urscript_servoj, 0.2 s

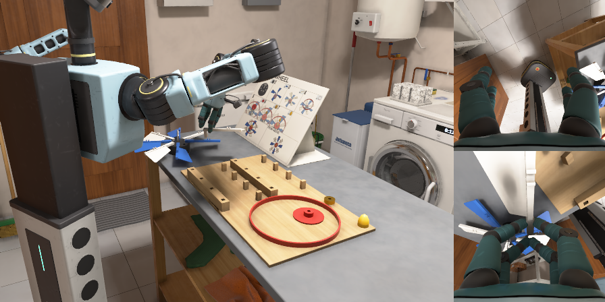R joints 120 47 -119 110 -58 68 34, 422 -127 137, -11 28 -95, -95 -30 3, 5, tips 18 -9 130, 19 12 131, -19 5 130, -19 -4 130. L joints 150 93 -125 119 -80 113 -26, 349 401 216, 0 0 -100, 57 -82 0, 112, tips 19 66 131, 19 -66 131, -19 -66 131, -19 66 131. Torso joints 688. Base. Camera -609 -862 553, 78 50 -37, 54 -84 0
servoj([2.0899, 0.8254, -2.0791, 1.9226, -1.0119, 1.1931, 0.5982]) # right
rq_move(244) # right
set_thumb([0.018, -0.009, 0.130]) # right
set_index([0.019, 0.012, 0.131]) # right
set_middle([-0.019, 0.005, 0.130]) # right
set_ring([-0.019, -0.004, 0.130]) # right
servoj([2.6105, 1.6199, -2.1820, 2.0756, -1.3967, 1.9656, -0.4574]) # left
rq_move(0) # left
set_thumb([0.019, 0.066, 0.131]) # left
set_index([0.019, -0.066, 0.131]) # left
set_middle([-0.019, -0.066, 0.131]) # left
set_ring([-0.019, 0.066, 0.131]) # left
set_torso([0.688])
set_base([0.000, 0.000, 0.0000])

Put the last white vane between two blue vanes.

servoj([2.1121, 0.5161, -2.0816, 1.8647, -1.0643, 1.0110, 1.1576]) # right
rq_move(255) # right
set_thumb([0.018, 0.015, 0.115]) # right
set_index([0.019, -0.028, 0.101]) # right
set_middle([-0.019, -0.030, 0.101]) # right
set_ring([-0.019, 0.032, 0.100]) # right
servoj([2.6104, 1.6222, -2.1820, 2.0760, -1.3969, 1.9652, -0.4583]) # left
set_base([0.000, 0.000, 0.0003])
